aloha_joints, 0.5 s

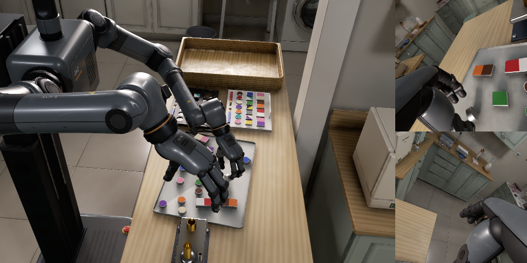R joints 40 123 -34 92 -71 63 -163, 503 -486 451, 0 0 -100, 94 -35 0, 96, tips 17 -13 122, 29 106 123, 6 107 125, -18 107 121. L joints 48 32 -66 91 41 -46 25, 594 -40 55, 3 -3 -100, -69 73 -5, 43, tips 16 -17 124, 26 -77 125, 6 -77 125, -13 -40 67. Torso joints 695. Base. Camera 534 -1025 1033, -4 77 -63, 100 7 2
[0.833, 0.563, -1.155, 1.595, 0.711, -0.807, 0.434, 0.45, 0.016, -0.017, 0.124, 0.026, -0.077, 0.125, 0.006, -0.077, 0.125, -0.013, -0.040, 0.067, 0.699, 2.154, -0.587, 1.604, -1.231, 1.100, -2.839, 1.00, 0.017, -0.013, 0.122, 0.029, 0.106, 0.123, 0.006, 0.107, 0.125, -0.018, 0.107, 0.121, 0.695, 0.000, 0.000, 0.000]

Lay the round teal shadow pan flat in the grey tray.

[0.817, 0.538, -1.171, 1.547, 0.699, -0.768, 0.415, 0.45, 0.017, -0.017, 0.124, 0.026, -0.077, 0.125, 0.006, -0.077, 0.125, -0.013, -0.040, 0.066, 0.699, 2.154, -0.587, 1.604, -1.232, 1.100, -2.839, 1.00, 0.017, -0.013, 0.122, 0.029, 0.106, 0.124, 0.006, 0.107, 0.125, -0.018, 0.107, 0.121, 0.695, 0.000, 0.000, 0.000]
